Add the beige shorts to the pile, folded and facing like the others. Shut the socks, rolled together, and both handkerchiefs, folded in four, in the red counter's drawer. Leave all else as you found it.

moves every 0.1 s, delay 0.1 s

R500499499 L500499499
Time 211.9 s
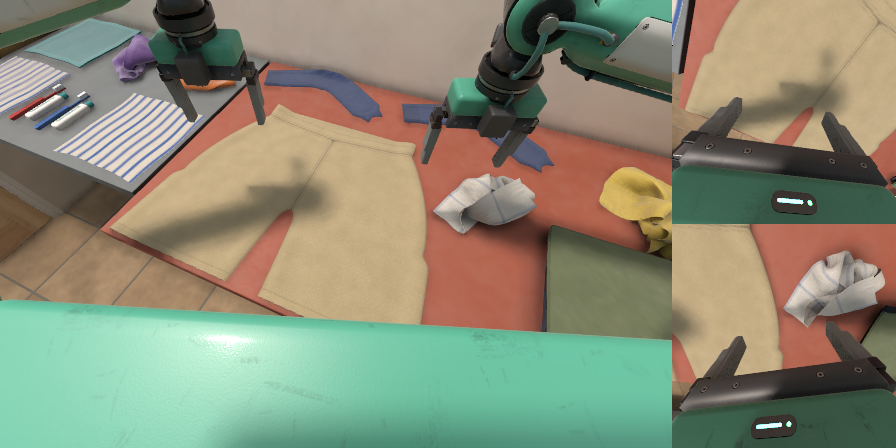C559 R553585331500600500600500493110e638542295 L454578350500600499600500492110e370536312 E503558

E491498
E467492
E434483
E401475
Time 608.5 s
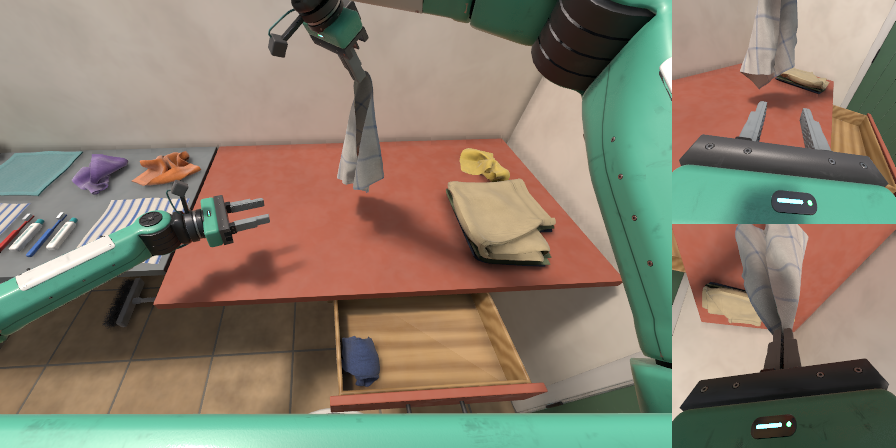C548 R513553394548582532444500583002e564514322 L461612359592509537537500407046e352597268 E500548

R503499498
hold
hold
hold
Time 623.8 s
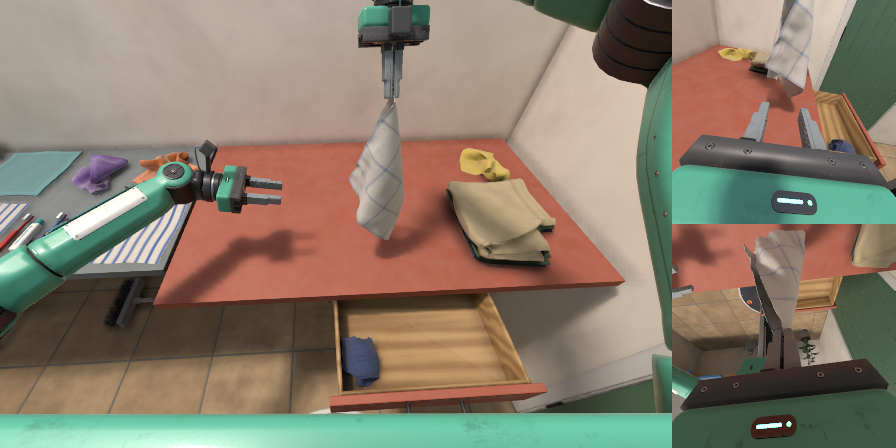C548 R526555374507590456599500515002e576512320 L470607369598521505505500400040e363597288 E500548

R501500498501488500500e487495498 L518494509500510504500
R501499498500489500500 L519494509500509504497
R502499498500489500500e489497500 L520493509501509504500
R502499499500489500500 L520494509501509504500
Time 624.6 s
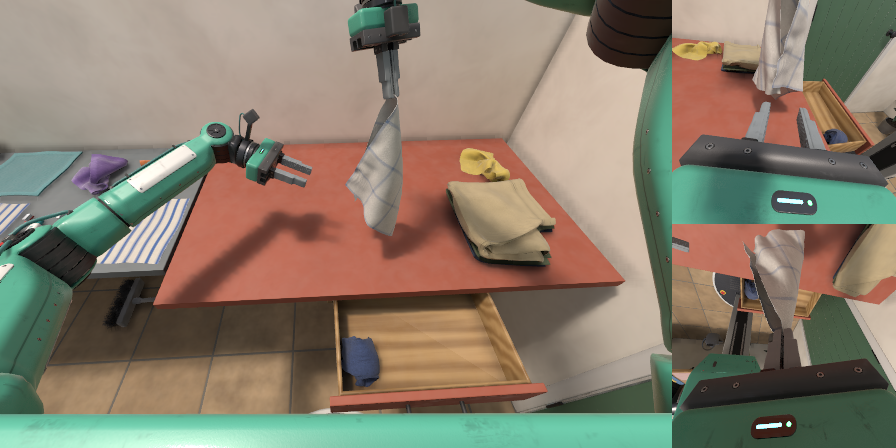C548 R526555374521590461588500547002e570508318 L486603377593530477476500403037e383592311 E500548

R500499498501493500500 L515495505501506503497
R501499498501494500500 L513496504501505502500
R501499498500495500500 L510497503500504502500
L508498502500503501500e512492509
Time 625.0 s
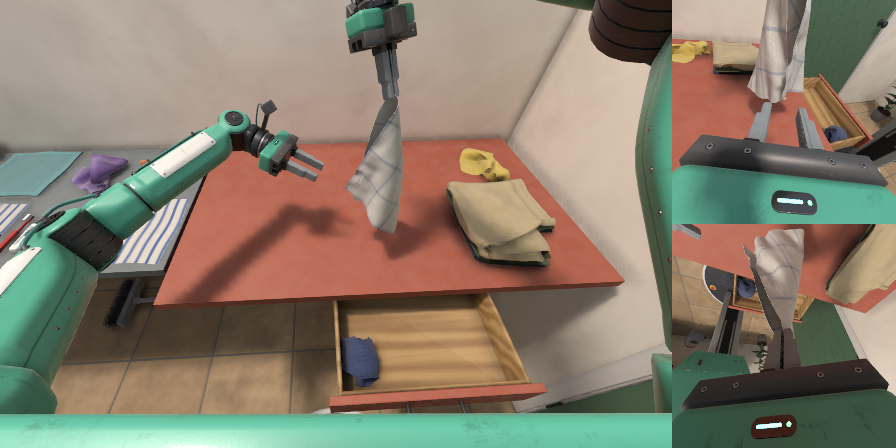C548 R527555374525590464583500556002e569506318 L492602380589533469467500405034e393590318 E500548

R501500499500499500500 L504498501e507494506
R501499499 Le504500502
hold
hold
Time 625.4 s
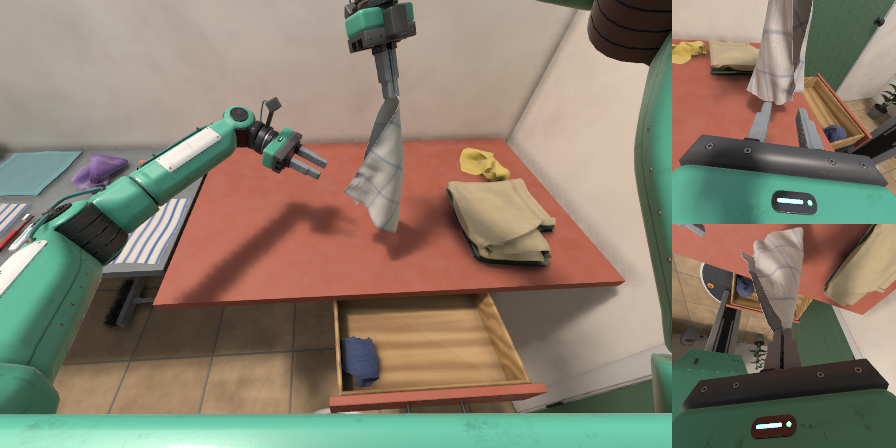C548 R527555374525590464582500557002e569506318 L494601381588534468466500406034e395588320 E500548

hold
hold
hold
hold
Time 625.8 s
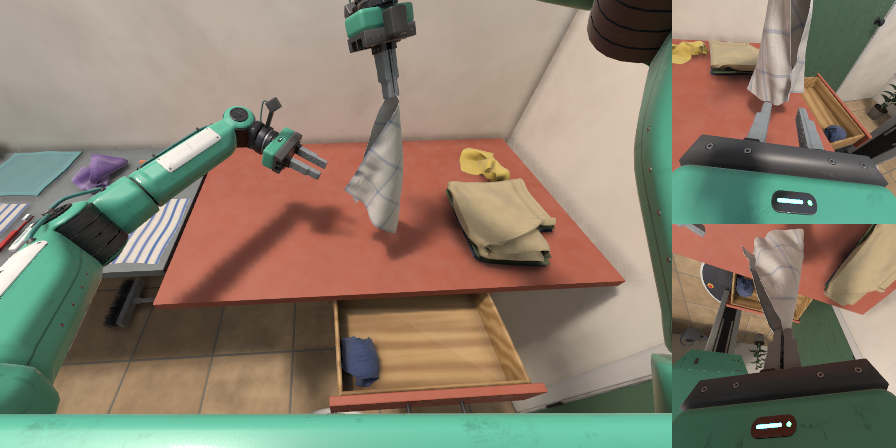C548 R526555374525590464582500557002e569506318 L494601381588534468466500406034e395588320 E500548

hold
hold
hold
hold
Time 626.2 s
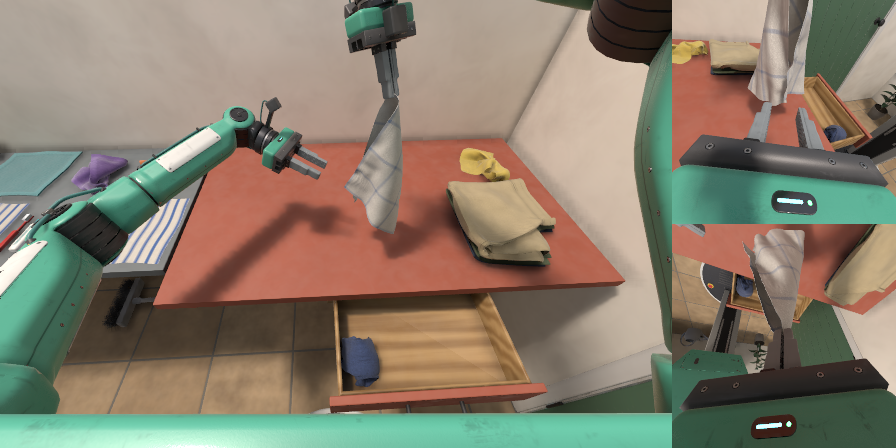C548 R526555374525590464582500557002e569506318 L494601381588534468466500406034e395588320 E500548

hold
hold
hold
hold
hold
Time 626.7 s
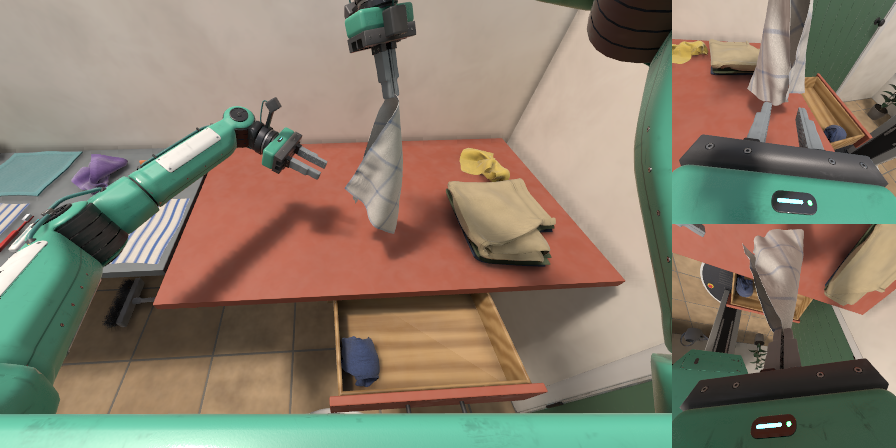C548 R526555374525590464582500557002e569506318 L494601381588534468466500406034e395588320 E500548

hold
hold
hold
hold
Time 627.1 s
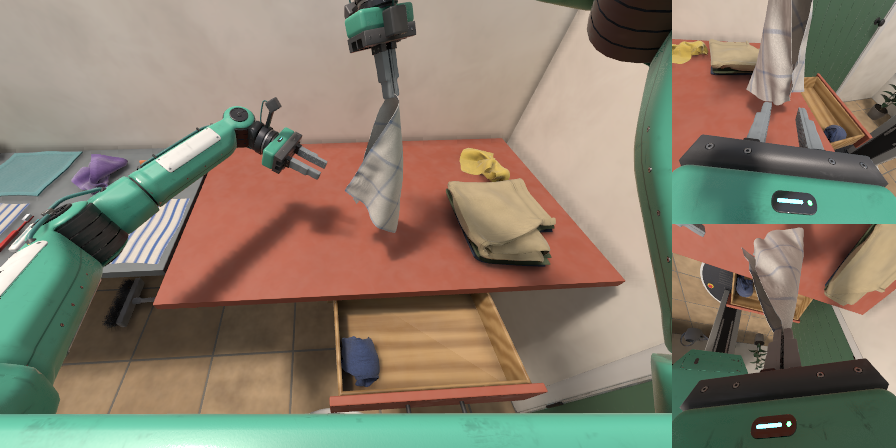C548 R526555374525590464582500557002e569506318 L494601381588534468466500406034e395588320 E500548

hold
L503499496
L506500494500501501500
L509501492501502501500
L512502490501503501497
L514503488501503501500
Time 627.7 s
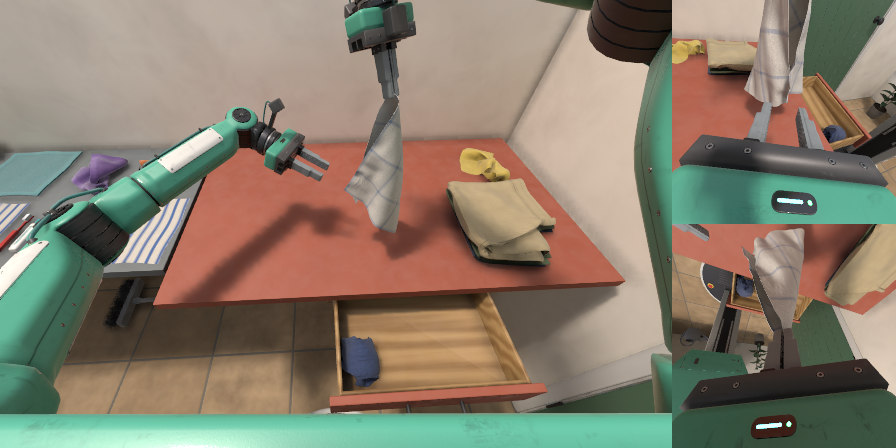C548 R526555374525590464582500557002e569506318 L496602379588535467465500406034e396588320 E500548

L516504486500503501500
L518505486500504502500
L519505487501504502500
L519506489e510501504
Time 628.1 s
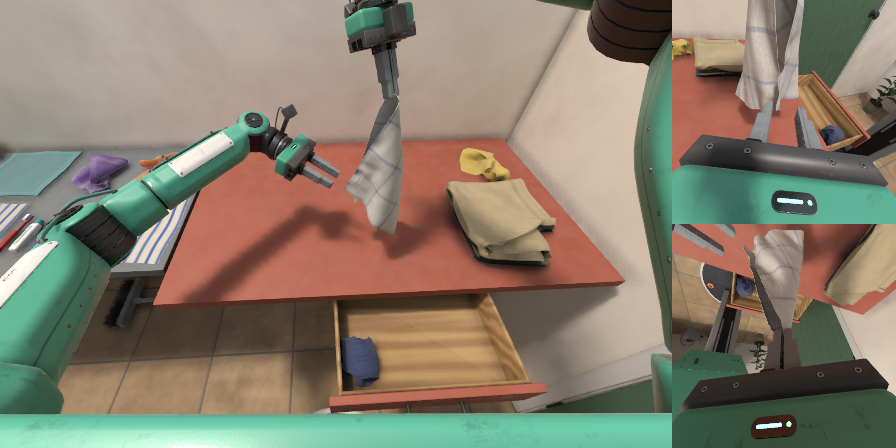C548 R526555374525590464582500557002e569506318 L501603375586536463461500408031e399589321 E500548

L518506489
L516505491
L513505493
L510504495
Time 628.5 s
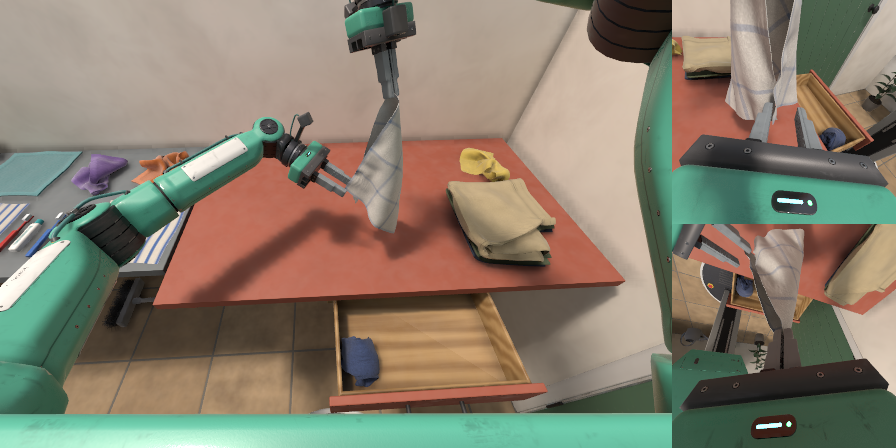C548 R526555374525590464582500557002e568506318 L510606370584538461458500409031e402590321 E500548

L507502496
L504501498
hold
hold
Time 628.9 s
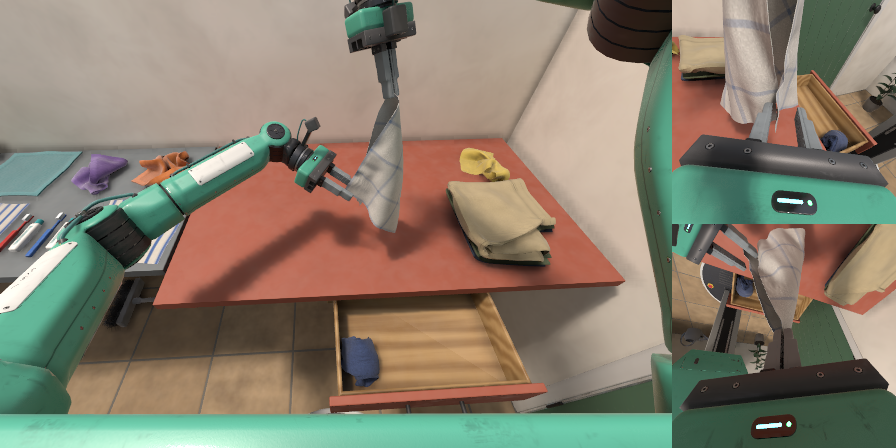C548 R526554374525590464582500557002e568506318 L513608369584538461458500409031e403592322 E500548

hold
hold
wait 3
L501499498500500500484
hold
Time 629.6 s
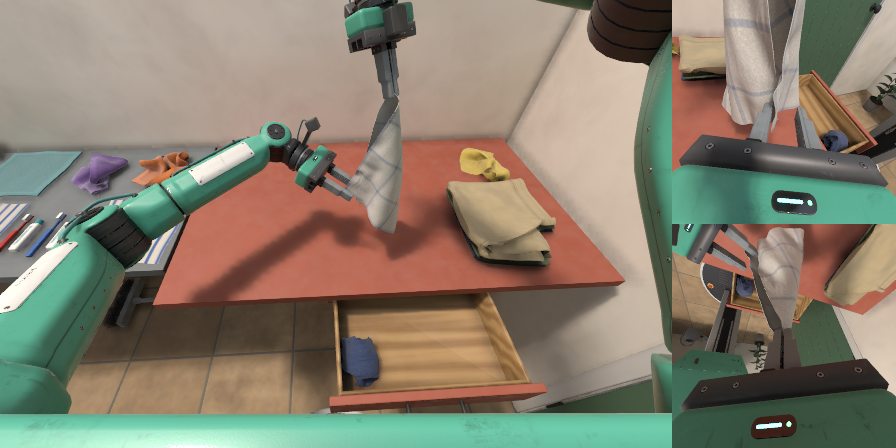C548 R526554374525590464582500557002e568506318 L513608369584538461458500409030e403592322 E500548

hold
L500499499
L500499499500500500485
hold
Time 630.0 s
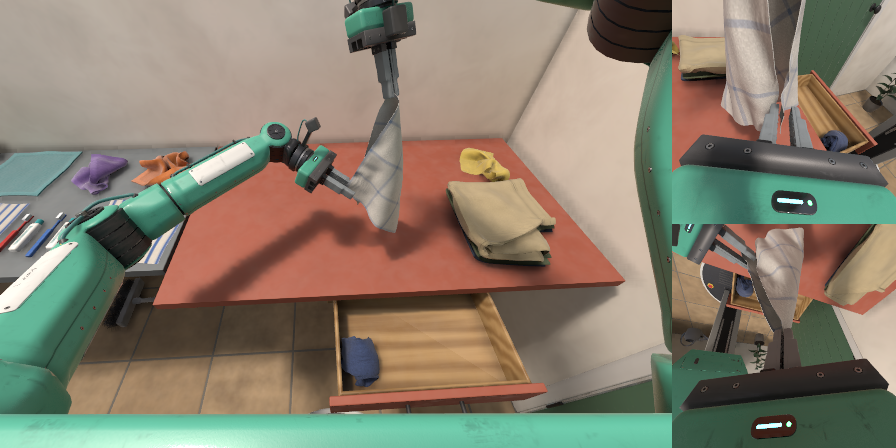C548 R526554374525590464582500557002e568506318 L513608369584538461458500409005e403592322 E500548

hold
hold
hold
hold
